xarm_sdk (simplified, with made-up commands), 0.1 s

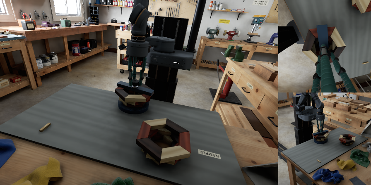R 408 -62 157, 0 0 -100, 85 52 0, 41. Base. Camera 1058 161 459, -85 -26 -47, -33 94 8
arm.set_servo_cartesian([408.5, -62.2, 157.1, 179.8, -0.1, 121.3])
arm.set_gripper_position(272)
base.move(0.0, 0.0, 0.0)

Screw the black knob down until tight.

arm.set_servo_cartesian([408.5, -62.3, 156.1, 179.8, -0.1, 94.8])
arm.set_gripper_position(224)
